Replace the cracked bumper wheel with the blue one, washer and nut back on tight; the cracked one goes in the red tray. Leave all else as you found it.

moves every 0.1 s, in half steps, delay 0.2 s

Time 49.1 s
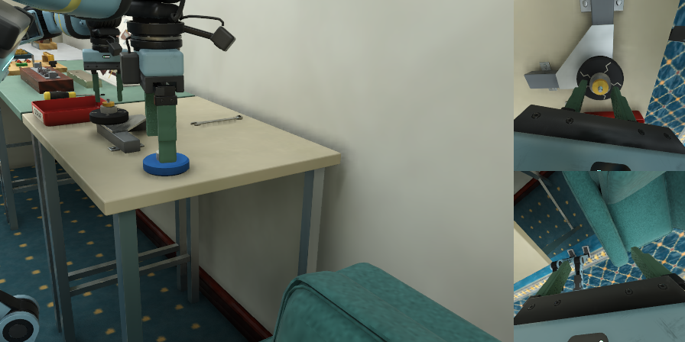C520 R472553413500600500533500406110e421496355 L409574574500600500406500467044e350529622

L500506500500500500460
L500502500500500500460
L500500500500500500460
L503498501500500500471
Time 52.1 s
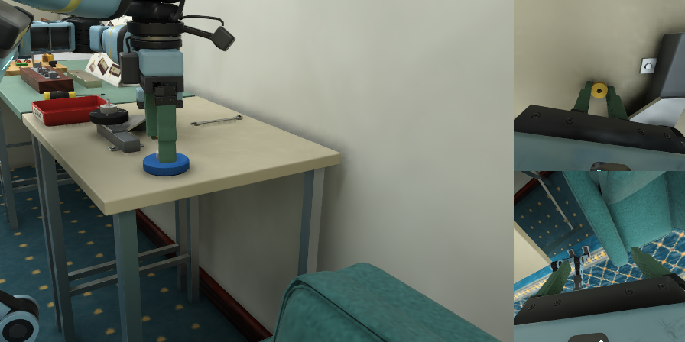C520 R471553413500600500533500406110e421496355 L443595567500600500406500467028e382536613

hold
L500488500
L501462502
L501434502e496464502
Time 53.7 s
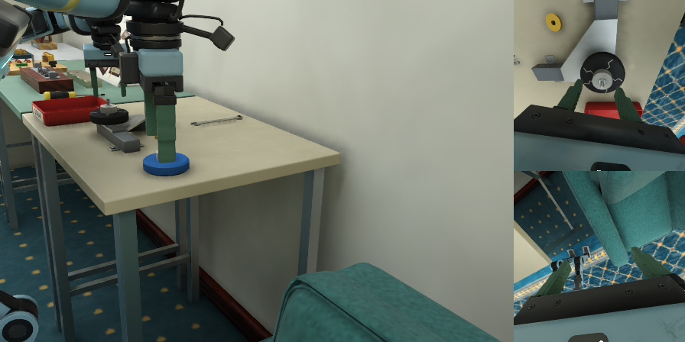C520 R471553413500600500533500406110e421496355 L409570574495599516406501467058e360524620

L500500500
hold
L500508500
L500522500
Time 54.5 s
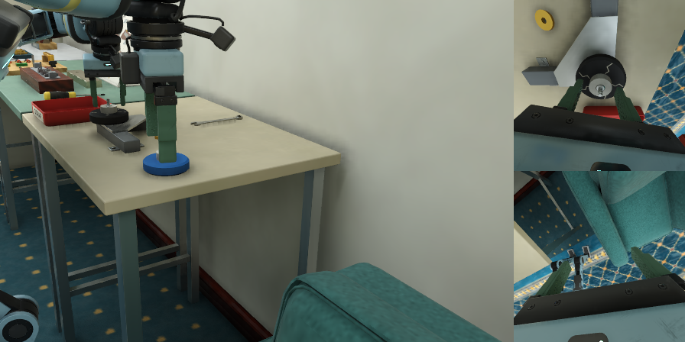C520 R472553413500600500533500406110e421496355 L409576574494598516406500467058e359527621

L500506500500500500460
L500500500500500500460
L500500500500500500460
L500500500500500500460
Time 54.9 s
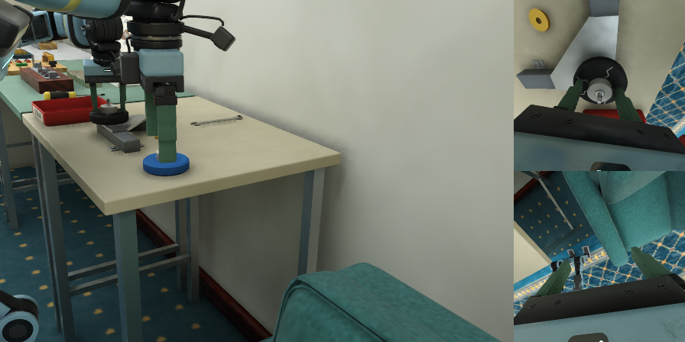C520 R472553413500600500533500406110e421496355 L409579574494598517406500467050e359528621

L503500501500500500490
L503500501500500500490
L503486501500500500490
L503464501
L503442501
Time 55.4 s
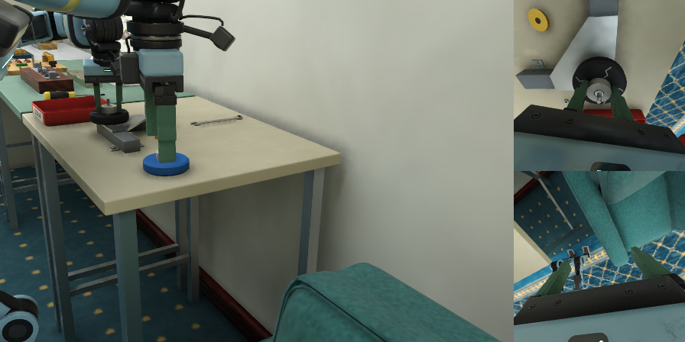C520 R471553413500600500533500406110e421496355 L409579574494598516406500467040e359528621

L503428501
L497426508501498497500e492468497
L485434520501496497500e470466500
L463460540500490500500e441482504
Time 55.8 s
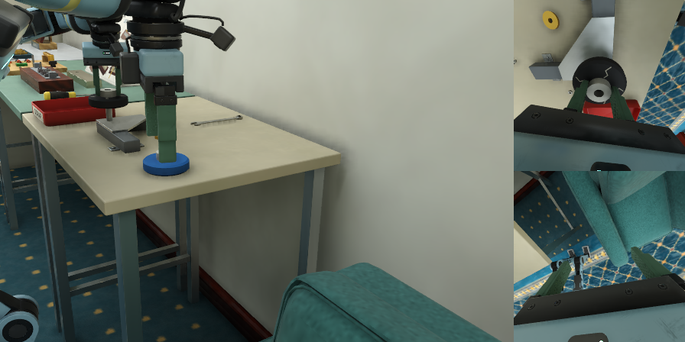C520 R472553413500600500533500406110e421496355 L409566574494599516406500467040e360525620

L439496565500484500500
L425520580500482500500
L421528584501480502500
L419528585501478502500
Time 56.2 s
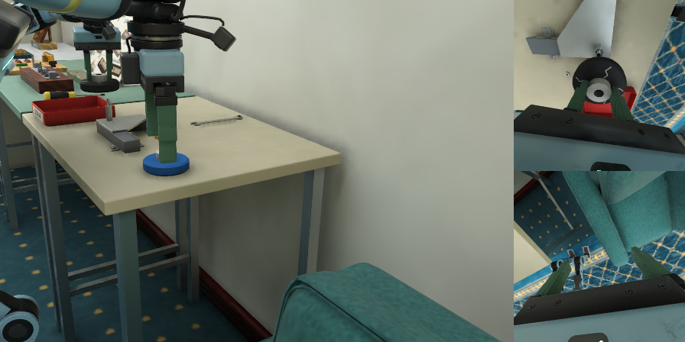C520 R472553413500600500533500406110e421496355 L399561585493599515409500458040e346523622

L421528584500478500500
L424526582502480499500
L430524576503482501500
L447518560503486501500
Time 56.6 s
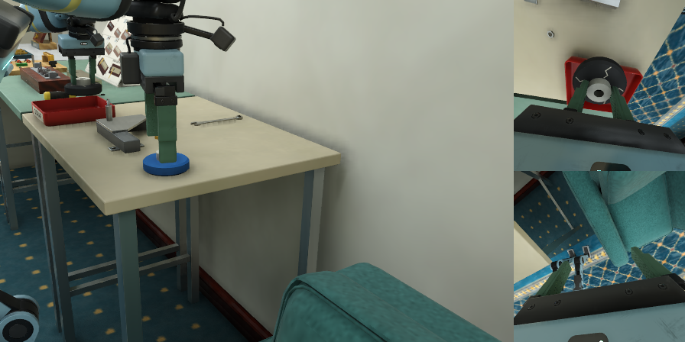C520 R471553413500600500533500406110e421496355 L379568606491599513418500443040e313536616

Re500500500 L466512538501492502500e457496477
L485506520500496500500e477488488
hold
L501498502
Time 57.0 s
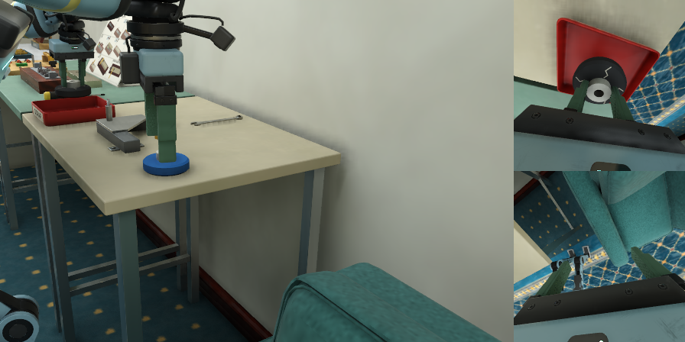C520 R471553413500600500533500406110e421496355 L371572615489598513422500437040e303537612

hold
hold
L499516498
L499536498e491488493
L500548500
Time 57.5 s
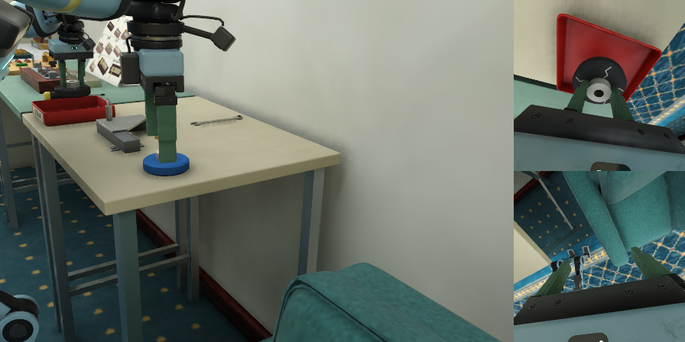C520 R472553413500600500533500406110e421496355 L371572615489599513423500437040e302536611

L500552500
L499544498
L499532498
L500522500
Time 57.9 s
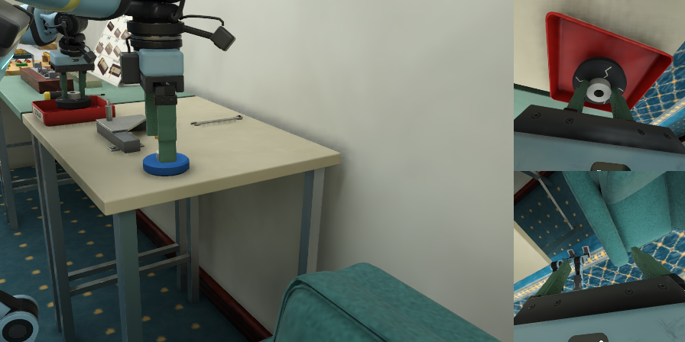C520 R472553413500600500533500406110e421496355 L371582615489598513423500437040e300534610

L500514500
hold
hold
L500500500500500500518
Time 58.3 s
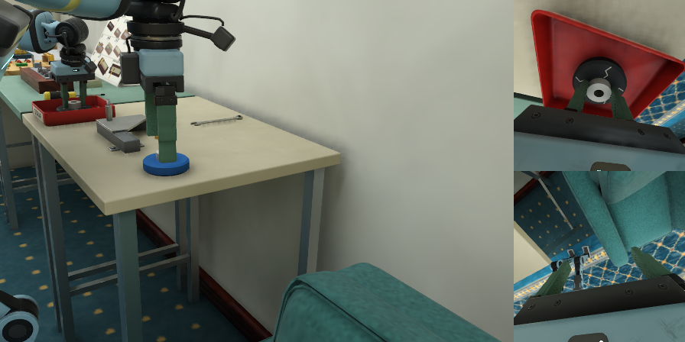C520 R472553413500600500533500406110e421496355 L370587615489598513423500437040e299534610

hold
hold
hold
L500496500
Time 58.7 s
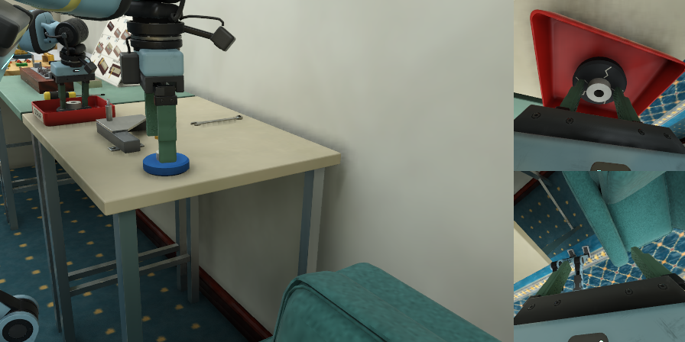C520 R472553413500600500533500406110e421496355 L370587615489598514423500437058e299534610

L500474500
L500448500
L504426494
L513418486500502500504
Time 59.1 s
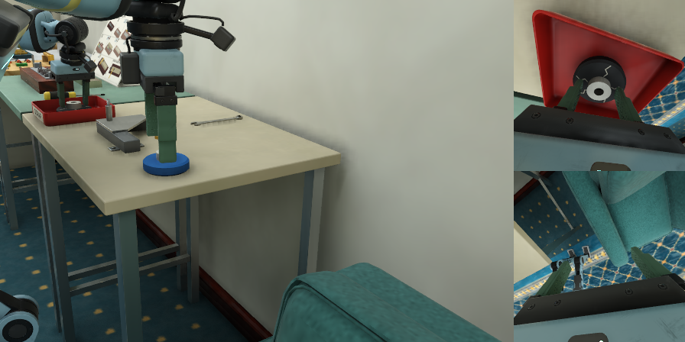C520 R472553413500600500533500406110e421496355 L370585615489599513423500437058e299534610

L535432459500508500500
L556456432500512500500
L569480416498516501500
L572494410498518501500
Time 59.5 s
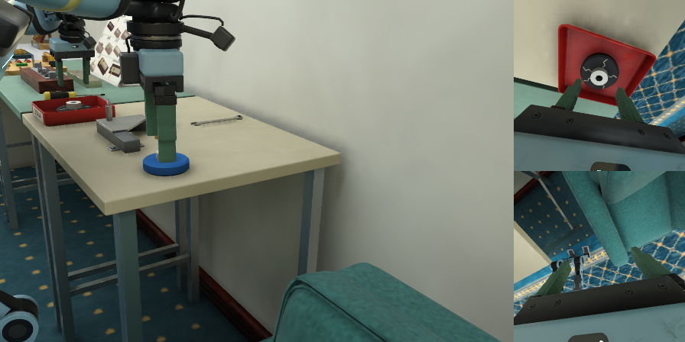C520 R471553413500600500533500406110e421496355 L374569611490599514421501439062e305533613

L574500409500518500500
L575502407500516500500
L577502406498518501500
L575502407497518499500e639480495
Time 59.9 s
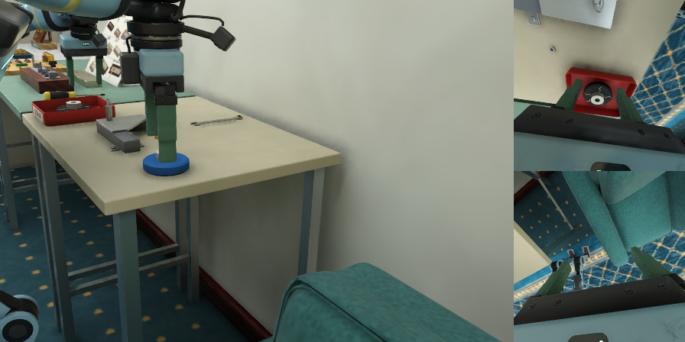C520 R471553413500600500533500406110e421495355 L390566592492599515414500449062e330531621

Re500504500 L575500407497518499500e631454481
L574498409499518498500e620436466
L574500409499518498500e612424452
L576500409499516498500e608434443
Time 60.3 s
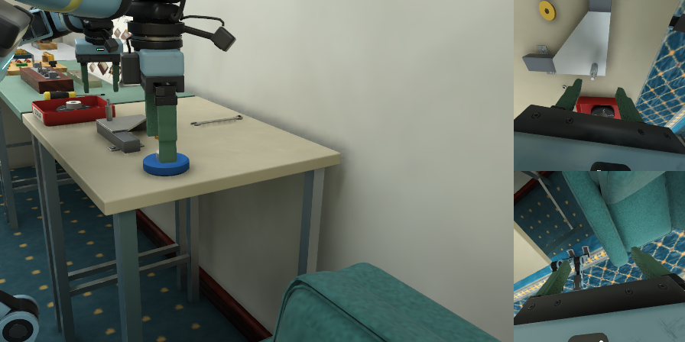C520 R472553413500600500533500406110e421496355 L407566571493599515408500462062e361526620

L576500409500516500500e611460433
L577502406498518501500e608484427
L578502408497518499500e596490424
L577500406499518498500
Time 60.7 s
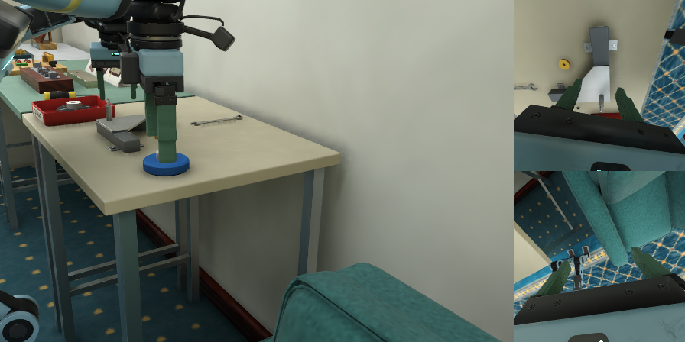C520 R471553413500600500533500406110e421496355 L423566551495598517404500474062e386513608

L575500407499518498500
L577500406499520498500
L577502410500518500500
L574510414500518500500
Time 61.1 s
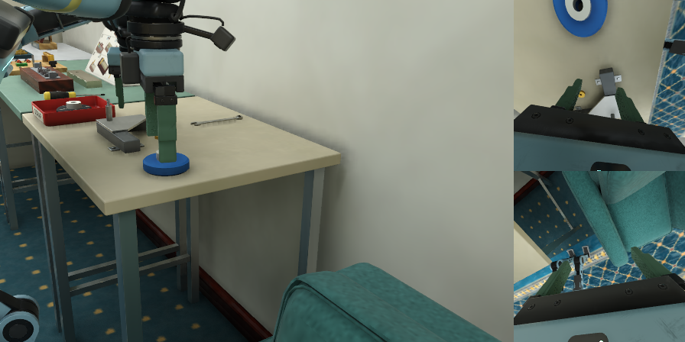C520 R472553413500600500533500406110e421496355 L440566530497599517401500487062e406511590

L558534432499514498500
L538558456499508498500
L518564481499504498500
L507554497
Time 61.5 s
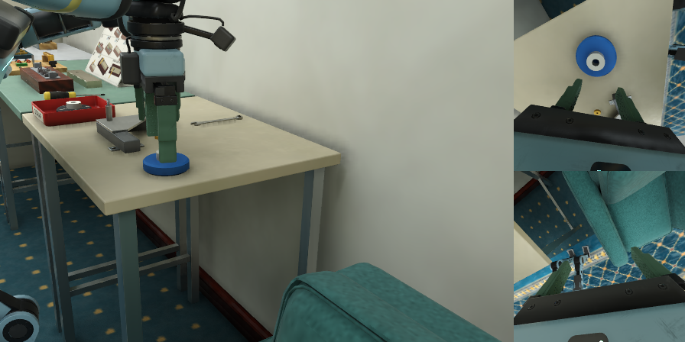C520 R472553413500600500533500406110e421496355 L454569512499598518400499499062e419514570

L501530502
hold
L501500502
hold
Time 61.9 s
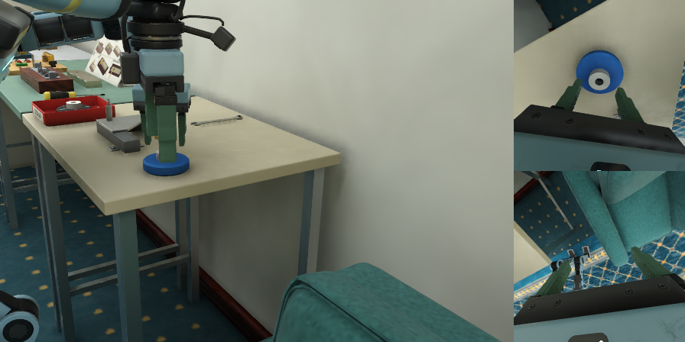C520 R472553413500600500533500406110e421496355 L457580509500598517400500501062e421520568

hold
L500500500
L501508497
L505520496
L506530498
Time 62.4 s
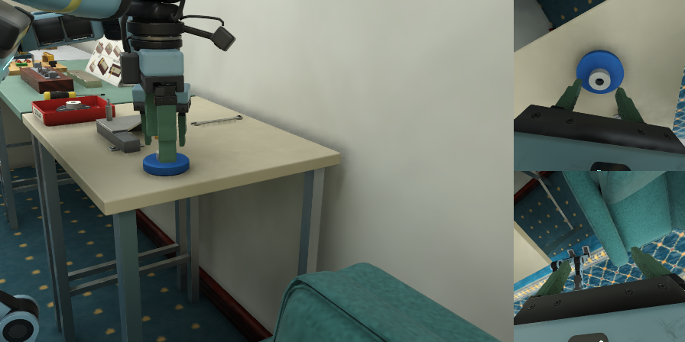C520 R472553413500600500533500406110e421496355 L457581509500598517400500501062e421520568

L502532499
L500524500
L500514500
hold
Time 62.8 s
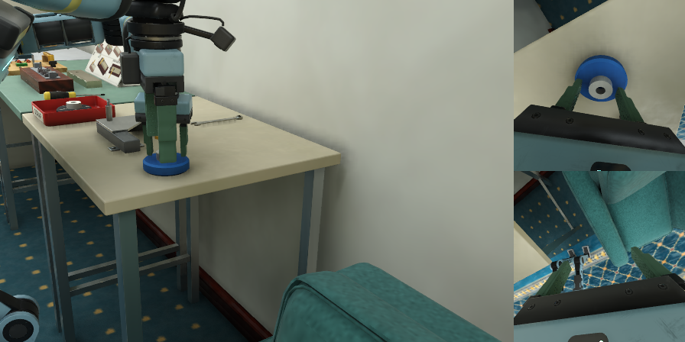C520 R472553413500600500533500406110e421496355 L458587509500598517400500501062e422523567

hold
L500500500500500500460
L500500500500500500460
L500500500500500500460
L500500500500500500460
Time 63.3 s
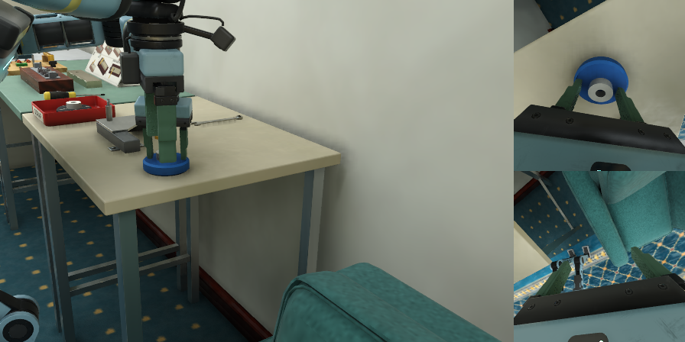C520 R472553413500600500533500406110e421496355 L458588509500598517400500501062e422524567

L500500500500500500490
L500500500500500500490
L500496500500500500490
L500476500e497478499
L500450500
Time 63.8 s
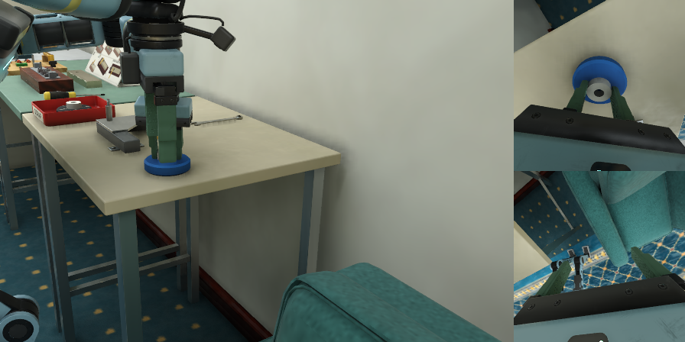C520 R472553413500600500533500406110e421496355 L458588509500598517400500501041e422524567

L499428503
L496414506
L488412518500496500500
L476418534500494500500
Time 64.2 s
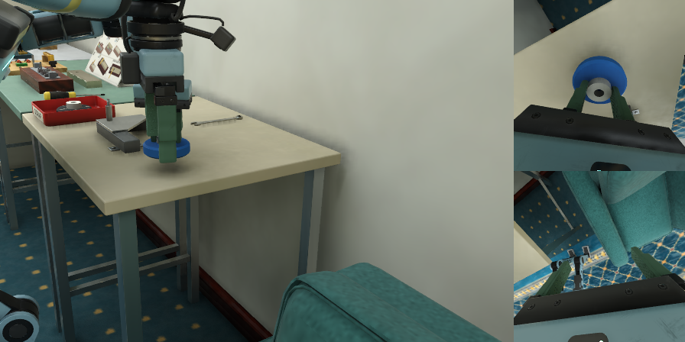C520 R472553413500600500533500406110e421496355 L457576509500599517400500501041e421518567

L455442558500492500500e457446553
L442464577500488500500e443452575
L434482589501486502500e437476586
L432494590501486502500e435496587
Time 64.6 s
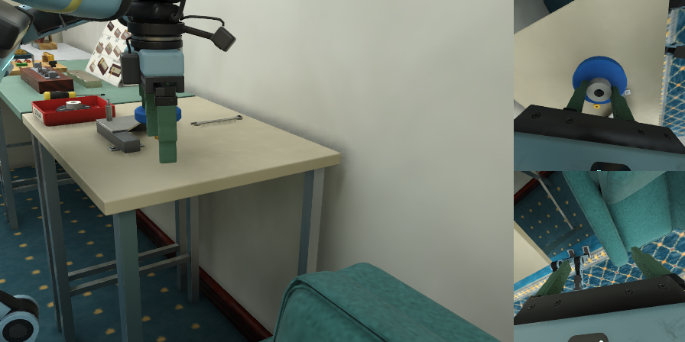C520 R472553413500600500533500406110e421496355 L448560521500599517400501494041e411505579

L432498590501486502500e430504585
L431500593501486502500e421508584
L431500593500486500500e413508576
L430500591500484500500
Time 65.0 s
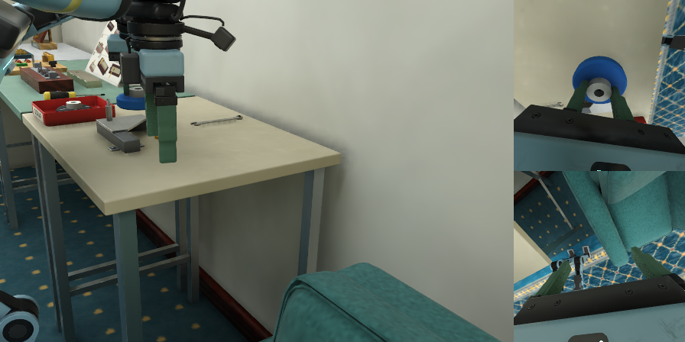C520 R472553413500600500533500406110e421496355 L435560539498599517401500486041e400505594

L432500590501484502500
L432500590501486502500
L435500587501488502500
L441502580501488502500
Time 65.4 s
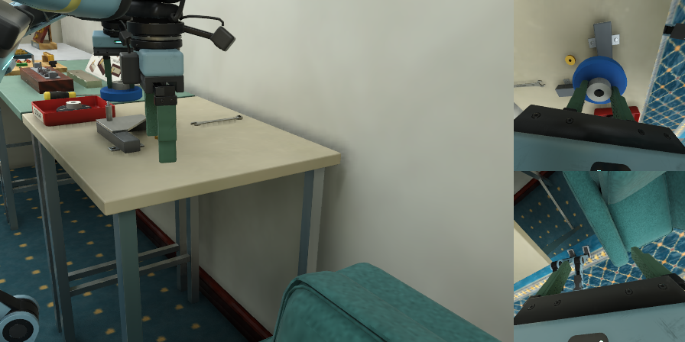C520 R472553413500600500533500406110e421496355 L420560559496599516403500474041e380508610

L458510555503490501500
L478518529
L494514511
L499506503500500500500
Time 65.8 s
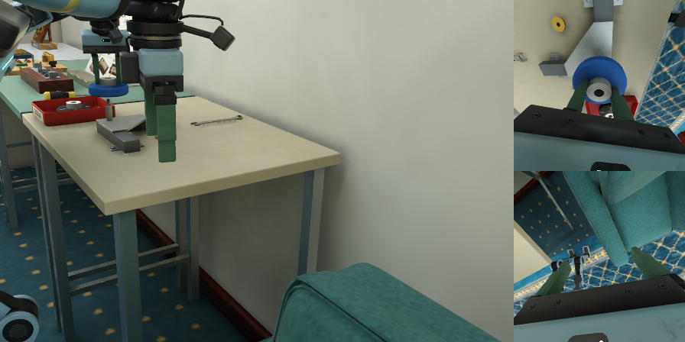C520 R471552413500600500533500406110e421496355 L409562573494598517406500467041e359516619

hold
hold
L500504500
L499510498
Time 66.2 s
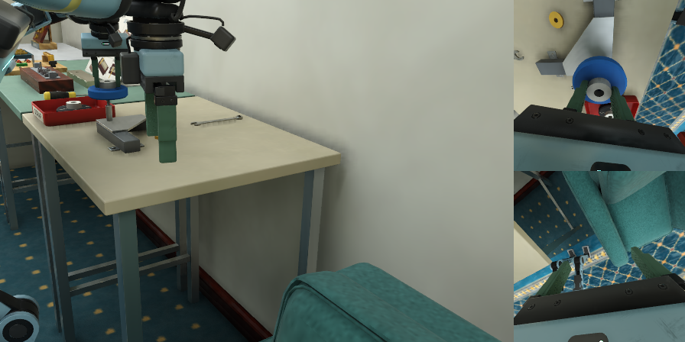C520 R472553413500600500533500406110e421496355 L409563574494598517406500467041e358517619

L499518498
L498524501
L498522501e496502502
L500516500
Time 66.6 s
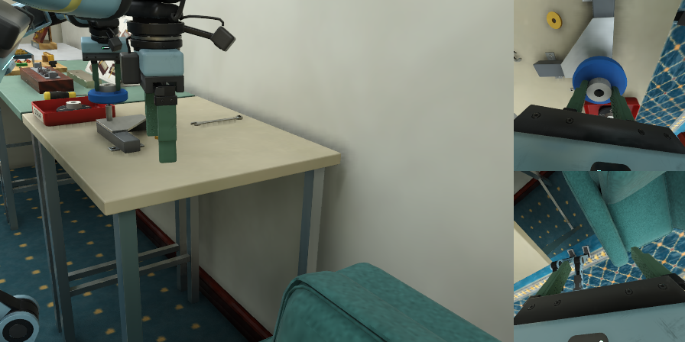C520 R472553413500600500533500406110e421496355 L409566574494598517406500467041e358518620

L501514497
L499514498
L500508500
hold
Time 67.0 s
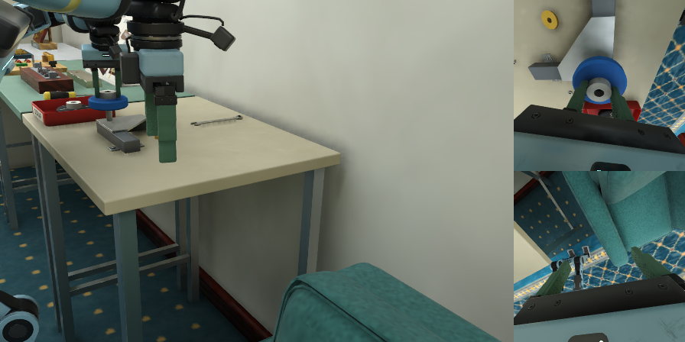C520 R472553413500600500533500406110e421496355 L409570574494598517406500467041e358519620

hold
L500514500
L500530500
L500536500
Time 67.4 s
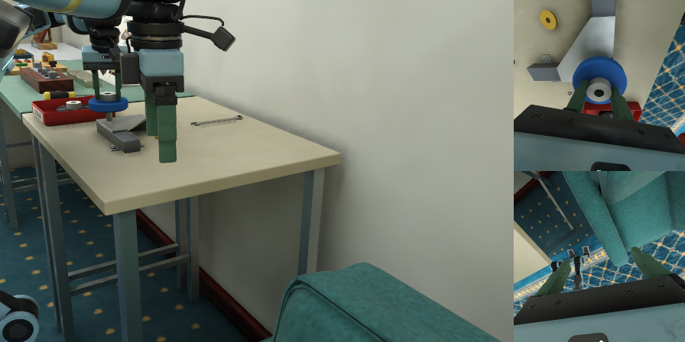C520 R472553413500600500533500406110e421496355 L409571574494598517406500467041e358519620

L500530500
L499520498
L499510498500500500515
L500504500
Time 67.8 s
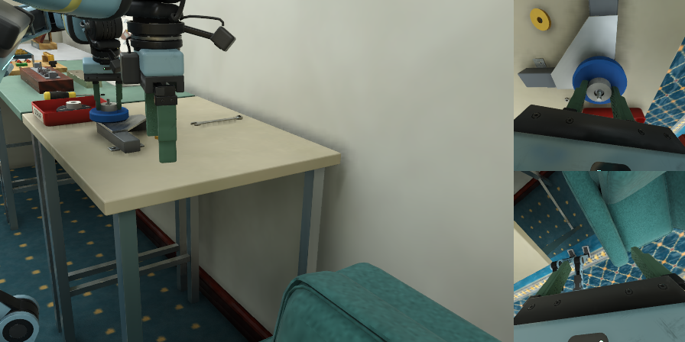C520 R472553413500600500533500406110e421496355 L409578574494598517406500467041e359522620

hold
hold
L500496500
L500476500
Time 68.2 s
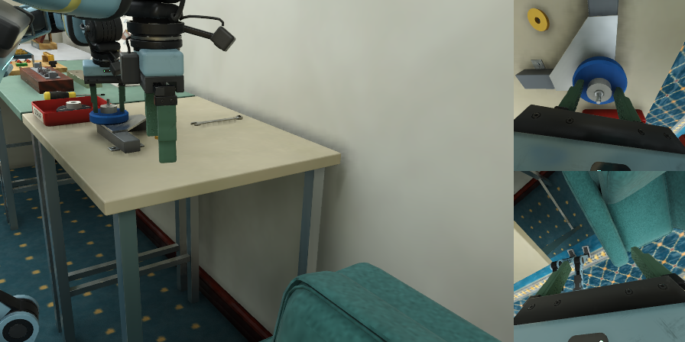C520 R472553413500600500533500406110e421496355 L409579574494598517406500467056e359523620

L504454498
L522444495496500500500
L546448491493500499490e528468488
L577468487489500496500
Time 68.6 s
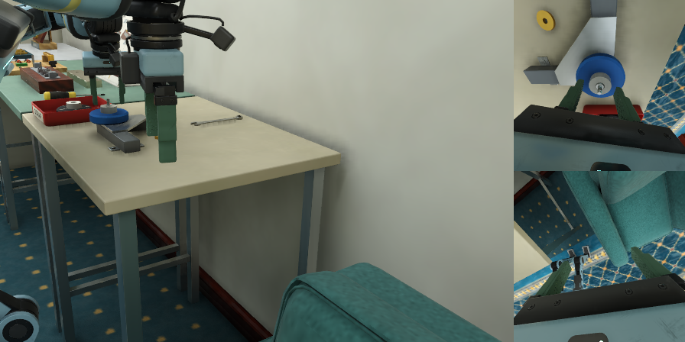C520 R471553413500600500533500406110e421496355 L409573573494598516406500467056e359521620

L601490481487500495500
L611504479485500496500
L606512478487500495500
L582536484489500494500
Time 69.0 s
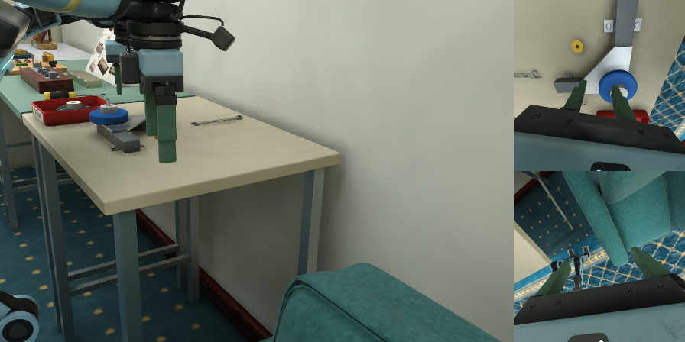C520 R471553413500600500533500406110e421496355 L427567570497600508406500467046e369516617

L554560490491500495500e536522487
L526576495
L508578499
L502566499
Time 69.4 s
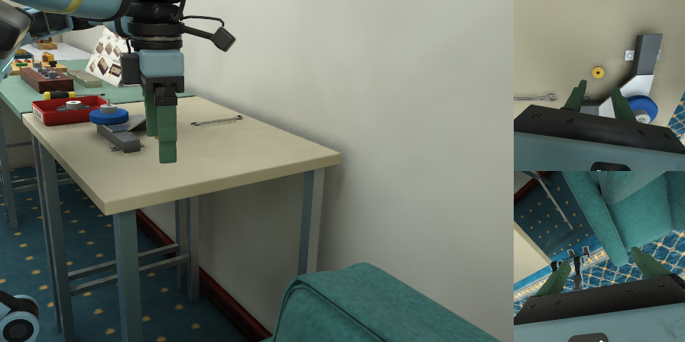C520 R472553413500600500533500406110e421496355 L443576567499600500406500467046e381519612

L500550500
L498524501
L498508501
L500500500
